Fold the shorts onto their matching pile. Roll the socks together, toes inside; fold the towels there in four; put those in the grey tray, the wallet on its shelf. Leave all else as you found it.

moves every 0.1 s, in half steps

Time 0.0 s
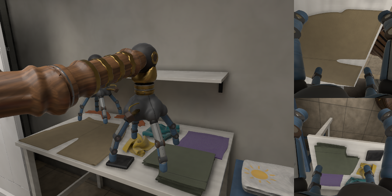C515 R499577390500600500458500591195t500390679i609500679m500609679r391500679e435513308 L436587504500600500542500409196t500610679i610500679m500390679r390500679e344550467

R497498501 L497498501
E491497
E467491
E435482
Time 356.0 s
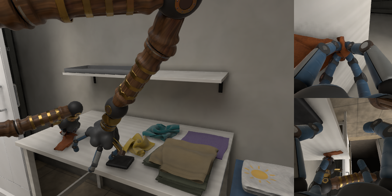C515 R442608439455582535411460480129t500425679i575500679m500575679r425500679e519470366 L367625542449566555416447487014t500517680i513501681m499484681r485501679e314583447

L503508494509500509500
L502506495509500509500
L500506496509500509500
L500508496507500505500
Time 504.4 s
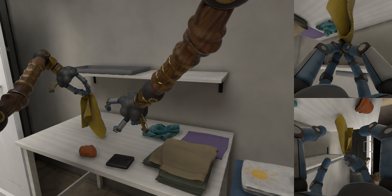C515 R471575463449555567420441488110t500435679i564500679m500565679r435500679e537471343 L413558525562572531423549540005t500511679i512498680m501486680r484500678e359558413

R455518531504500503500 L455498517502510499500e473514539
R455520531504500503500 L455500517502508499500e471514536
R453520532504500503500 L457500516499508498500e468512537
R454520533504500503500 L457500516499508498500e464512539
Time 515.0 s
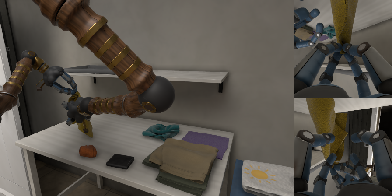C515 R397585511446534577428434479060t500460679i540500679m500540679r460500679e507534387 L390558534568571521431550552005t500511679i512498680m501486680r484501678e338564432

R491502478500514500500
R490502476500514500500e470528461
R487504475500514500500
R485504476500512500500
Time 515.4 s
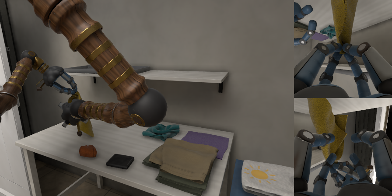C515 R395586506455534582426434487060t500460679i540500679m500540679r460500679e500541377 L390558535568571521431550552005t500511679i512498680m501486680r484501678e338563432

R486502478500510500500
R489502483500510500500
R491502487500508500500
R495500491
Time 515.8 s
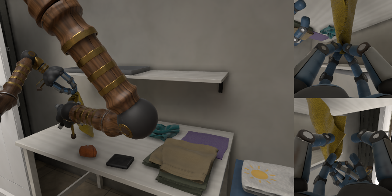C515 R393586503461534585426434493060t500460679i540500679m500540679r460500679e494545371 L390558534568571521431550552005t500511679i512498680m501486680r484501678e338564432

R497500495
hold
hold
hold
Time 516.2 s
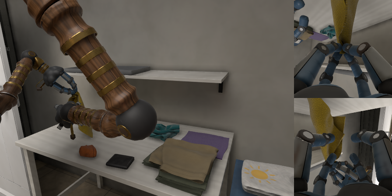C515 R393587502461534585426434493060t500460679i540500679m500540679r460500679e494545370 L390558535567571521431550552005t500511679i512498680m501486680r484501678e338564432

R499498498
hold
hold
R501500497
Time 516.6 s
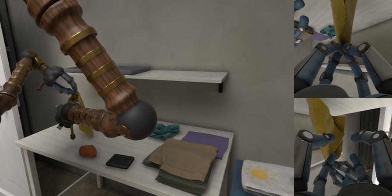C515 R393587502461534585426434493060t500460679i540500679m500540679r460500679e494545371 L390558535567571521431550552005t500511679i512498680m501486680r484501678e338563432

hold
hold
hold
hold
hold
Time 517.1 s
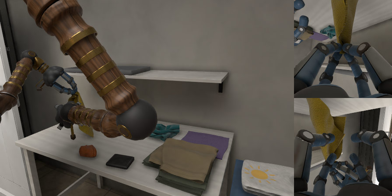C515 R393587502461534585426434493060t500460679i540500679m500540679r460500679e494545370 L390558535567571521431550552005t500511679i512498680m501486680r484501678e338563432

hold
hold
hold
hold
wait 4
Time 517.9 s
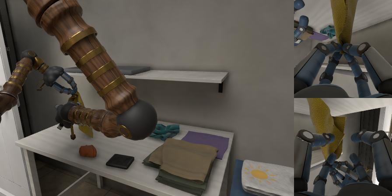C515 R393587502461534585426434493060t500460679i540500679m500540679r460500679e494545370 L390558535567571521431550552005t500511679i512498680m501486680r484501678e338563432

R504498498500502500500 L502492499500496500500
R508496498 L504484500500490500500
R512496498502502499500 L504474500502484499500
R518496495502504499500 L507468501502480499500
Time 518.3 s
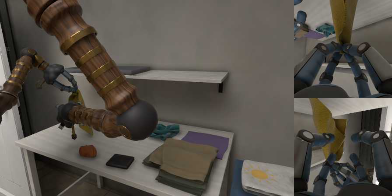C515 R396586502463534586425434494060t500460679i540500679m500540679r460500679e494545369 L391554535565570527427550546005t500511679i512498680m501486680r484500678e339563431

R520496494500504500500 L509468500500480500500
R517496498500504500500 L509470500500480500500
R516498501500504500500 L510472502502478499500
R513498500500504500500 L510474502502478499500
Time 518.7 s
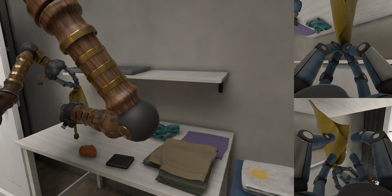C515 R400586502465534587425434496060t500460679i540500679m500540679r460500679e495544367 L393548536560571538420550533005t500511679i512498679m501486680r484500678e341563429

R512496501 L512478501500478500500e511500494
R510496502500502500500 L510480502500478500500e513498495
R510496502500502500500 L510484502500478500500
R508496502500502500500 L510486502502478499500
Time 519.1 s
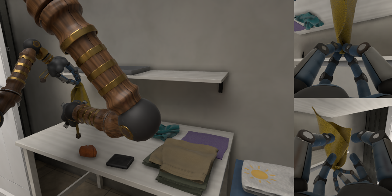C515 R403585503466534588425434497060t500460679i540500679m500540679r460500679e496543366 L396544537553571547416550519005t500511679i512498679m501486680r484500678e343563428

R507496501500502500500 L510484502502478499500
R507496501502502499500 L510484502500478500500
R506496503502502499500 L510486502500478500500
R506496503500502500500 L508488502502478499500e509498500
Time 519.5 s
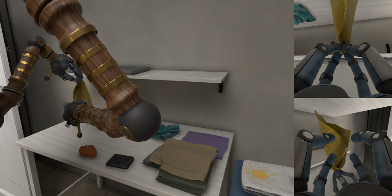C515 R405584504468534588425434498060t500460679i540500679m500540679r460500679e496543365 L398541538544571555414550505005t500511679i512498679m501486680r484500678e344563427

R506496503 L511488503502478499500e513498500
R506496503500502500500 L513488502500478500500e517496502
R506496503 L512488501500478500500
R505496502500502500500 L512490501502478499500
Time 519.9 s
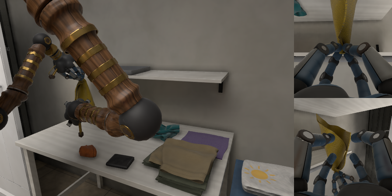C515 R406584505469534589425434499060t500460679i540500679m500540679r460500679e496543365 L401539539534571562414550490005t500511679i512498679m501486680r484500678e349562427

R505496502500502500500 L513490502502478499500
R506496503500502500500 L513490502500480500500
R506498503500502500500 L510490502500478500500
R504498503 L510492502500478500500
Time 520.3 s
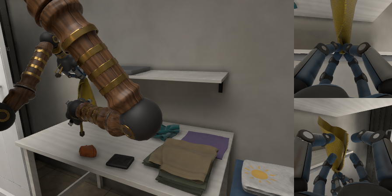C515 R408583505470534589425433500060t500460679i540500679m500540679r460500679e497543365 L404537540524571566417550476005t500511679i512498679m501486680r484500678e360558423

R502496504500502500500 L513492502503478501500
R502496504 L513492502503478501500
R502498504502502499500 L512494501500478500500
R503498505 L511496503500478500500
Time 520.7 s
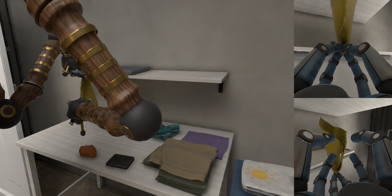C515 R409583506471534590425433501060t500460679i540500679m500540679r460500679e496543365 L406536541514571569421550465005t500511679i512498679m501486680r484500678e370554418

R500498504500502500500 L511498503500480500500
R499498503 L510498502502482499500
R499498503 L506496499502488499500
R499498503 L502498499500492500500
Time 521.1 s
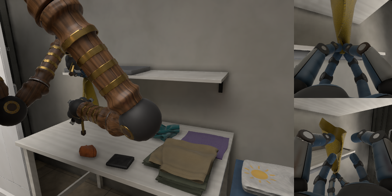C515 R410583507472534590425433502060t500460679i540500679m500540679r460500679e496543366 L409535542505571571426550455005t500511679i512498679m501486680r484500678e377550416

hold
R497498499
hold
hold
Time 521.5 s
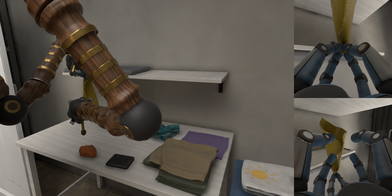C515 R410583508472534590425433502060t500460679i540500679m500540679r460500679e496543366 L409535542504571571427550454005t500511679i512498679m501486680r484500678e378550416

hold
hold
hold
R496500500 L496500497500498500500
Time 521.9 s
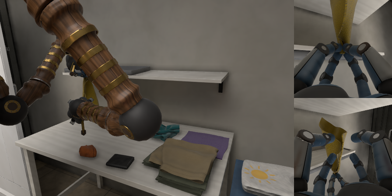C515 R410583508472534590425433502060t500460679i540500679m500540679r460500679e496543366 L409535542504571571427550454005t500511679i512498679m501486680r484500678e378550416

hold
hold
hold
hold
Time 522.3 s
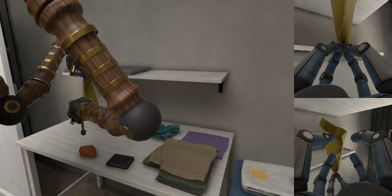C515 R410583508472534590425433502060t500460679i540500679m500540679r460500679e496543366 L409535542503571571427550453005t500511679i512498679m501486680r484500678e378550415

R497500504t500502500i498500500m500498500r502500500
R496500509500498500500t500506500i494500500m500495500r505500500
R495500516500496500500m500495500
R494502519502494499500t500506500i494500500m500495500r505500500
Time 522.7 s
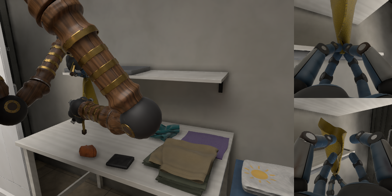C515 R409583511470534589425433500051t500465679i535500679m500536679r465500679e496543369 L409535542503571571427550453005t500511679i512498679m501486680r484500678e378550415

R493502522502492499500t500505500i495500500m500495500r505500500
R493502522500492500500t500503498i495500498m500496498r504500498
R495500521501492502500t500508496i488500495m500488495r511500495
R495500521503492501500t500500501i499500500m500498500r501500500
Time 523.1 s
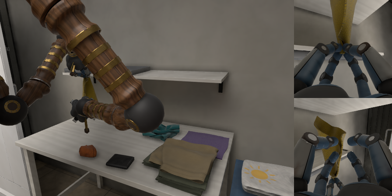C515 R408584515464532588426433495035t500472677i526500676m500527676r473500676e498542375 L409536542503571571427550453005t500511679i512498679m501486680r484500678e378550415

R495502521502492499500t500498502
R493502522502494499500
R494502519500494500500t500499500
R495500516501494502500
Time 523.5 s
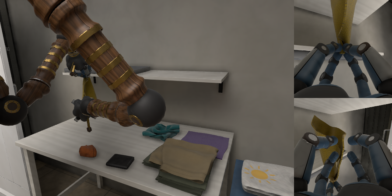C515 R407584520460532586426433490041t500469679i530500679m500530679r469500678e500540381 L409536542503571571427550453005t500511679i512498679m501486680r484500678e378550415

R497500511i501500500
R498500508502498499500
hold
hold
hold
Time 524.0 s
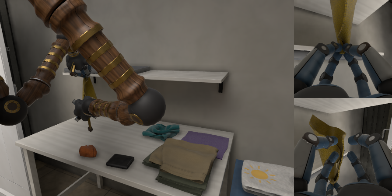C515 R407584522459531586427433489041t500469679i531500679m500530679r469500678e500540383 L409535542503571571427550453005t500511679i512498679m501486680r484500678e378550415

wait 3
R493500504
R491500509
R488500516
R488500520
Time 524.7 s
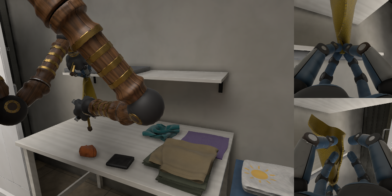C515 R406585524459531586427433489041t500469679i531500679m500530679r469500678e499541385 L409535542503571571427550453005t500511679i512498679m501486680r484500678e378550415

R487500523
R486500521500498500500
R487500518
R489502517
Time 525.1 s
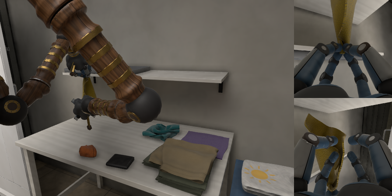C515 R404585528458531585427433488041t500469679i531500679m500530679r469500678e498541390 L409536542503571571427550453005t500511679i512498679m501486680r484500678e378550415

R490500512
R492500506
R495498503
hold
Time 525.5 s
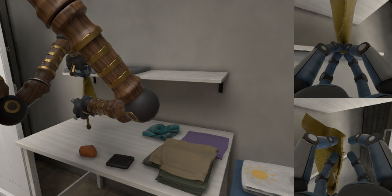C515 R402585531458531585427433488041t500469679i531500679m500530679r469500678e496541392 L409535542503571571427550453005t500511679i512498679m501486680r484500678e378550415

hold
hold
Rt500505500i495500500m500496500r504500500
hold
R497500499t500505500i495500500m500495500r504500500
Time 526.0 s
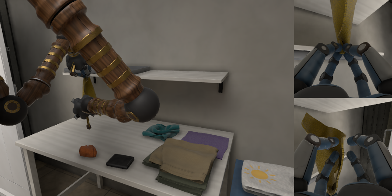C515 R402585531458531585427433488034t500474679i527500679m500527679r472500678e496541392 L409536542503571571427550453005t500511679i512498679m501486680r484500678e378550415

Rt500505500i495500500m500495500r504500500
Rt500505500i495500500m500495500r504500500
Rt500505500i495500500m500495500r504500500
Rt500505500i495500500m500495500r504500500
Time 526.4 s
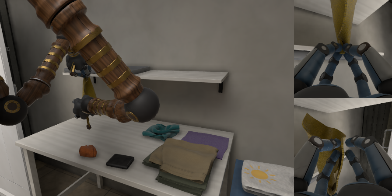C515 R402585531458531585427433488022t500480679i521500679m500521679r477500679e496541392 L409535542503571571427550453005t500511679i512498679m501486680r484500678e378550415

Rt500505500i495500500m500495500r504500500
Rt500505500i494500500m500495500r505500500
Rt500505500i494500500m500495500r505500500
Rt500505500i494500500m500494500r505500500
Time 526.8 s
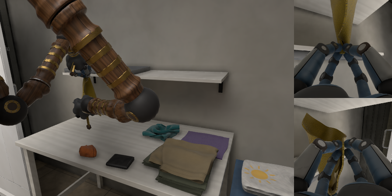C515 R402585531458531585427433488012t500485679i516500680m500517679r481500679e496541392 L409536542503571571427550453005t500511679i512498679m501486680r484500678e378550415

Rt500506500i493500499m500494500r505500500
Rt500506499i492500498m500494499r506500499
Rt500507499i491499498m500493499r507501499
Rt500502499i496498498m500492499r507501499
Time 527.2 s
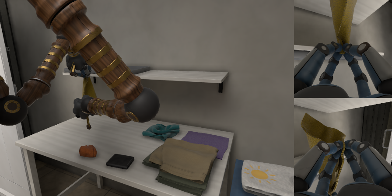C515 R402585531458531585427433488005t500488681i515502682m501513681r484498681e496541392 L409536542503571571427550453005t500511679i512498679m501486680r484500678e378550415

Rt500502498m499492500r508501499
Rm499496498r510502498
Rr512503499
Rt500504498i493498497m498492496r512503498
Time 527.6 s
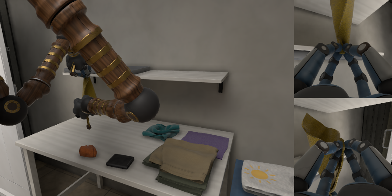C515 R402585531458531585427433488006t500487680i515502681m503513682r486498683e496541392 L409536542503571571427550453005t500511679i512498679m501486680r484500678e378550415

Rt500510495i485498492m497482492r516502490
Rt500515492i477498487m497473486r523502483
Rt500519489i472498482m497468482r529503478
Ri473498483r528504480
